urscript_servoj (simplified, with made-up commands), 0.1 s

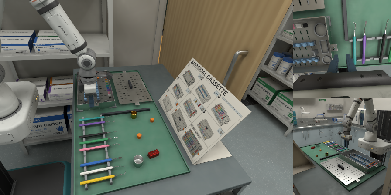R joints 3 18 133 1 29 -4, 432 -19 81, 0 1 -100, 0 -100 -1, 21. Torso joints 533. Base. Camera 436 -720 640, 29 75 -60, 95 -29 10
servoj([0.0552, 0.3190, 2.3208, 0.0101, 0.5038, -0.0667])
rq_move(205)
set_torso([0.533])
set_base([0.000, 0.000, 0.0000])

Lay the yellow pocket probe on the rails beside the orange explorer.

servoj([0.1920, 0.3310, 2.3012, -0.0074, 0.5105, -0.1886])
set_base([0.000, 0.000, 0.0001])
